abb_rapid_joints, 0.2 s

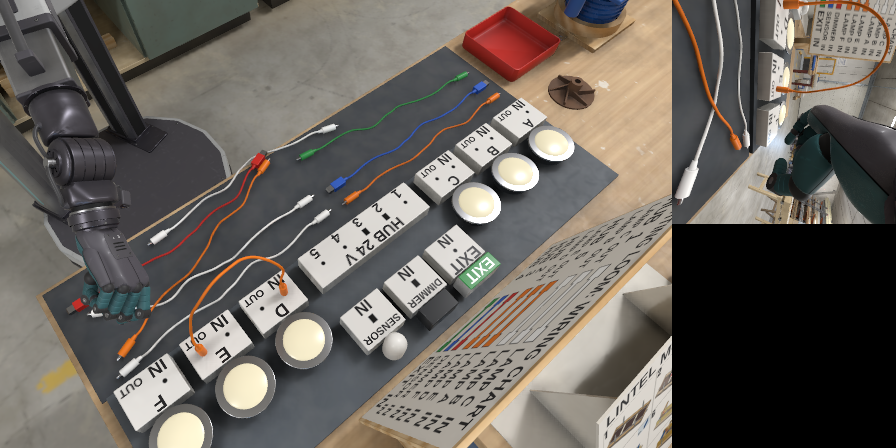R joints 34 74 70 -42 -19 -17, 596 -444 96, -2 -79 -61, 100 -3 0, 9, tips 18 28 104, 18 67 105, 6 36 86, -8 31 78, -18 32 70. Torso joints 685. Base. Camera 984 -482 769, -22 44 -87, 89 46 1
MoveAbsJ [33.5,74.0,70.0,-42.1,-19.0,-17.3], vmax, fine, tool0;
g_MoveTo 8.7;
Set_thumb [17.5,27.8,103.8];
Set_index [18.0,67.2,105.3];
Set_middle [5.8,35.8,86.4];
Set_ring [-8.4,31.0,77.9];
Set_little [-18.3,32.1,70.1];
Set_torso [684.8];
Set_base [0.0,0.0,0.0];

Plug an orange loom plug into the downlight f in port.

MoveAbsJ [33.7,73.0,76.4,-43.0,-17.2,-16.6], vmax, fine, tool0;
g_MoveTo 6.1;
Set_thumb [17.5,28.8,103.8];
Set_index [17.0,67.2,105.3];
Set_middle [5.8,36.8,86.4];
Set_ring [-9.4,31.0,77.9];
Set_little [-18.3,32.2,71.1];
Set_base [0.0,-0.1,0.0];
